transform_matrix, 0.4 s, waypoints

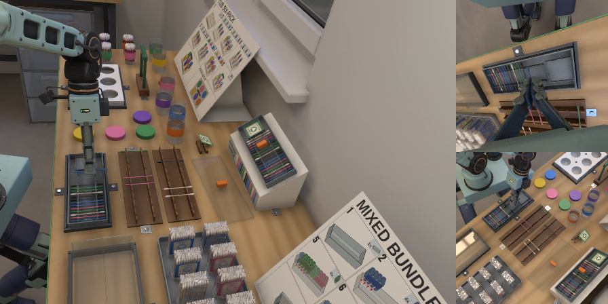R 275 90 48, 10 -30 -95, -26 91 -31, 0. Camera 480 -592 701, 13 77 -63, 98 -2 18
matrix: -0.961 -0.257 0.099 0.275 -0.275 0.914 -0.297 0.090 -0.015 -0.313 -0.950 0.048; gripper: 0.000

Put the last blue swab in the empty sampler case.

matrix: -0.962 -0.254 0.100 0.268 -0.273 0.908 -0.319 0.086 -0.009 -0.334 -0.943 0.042
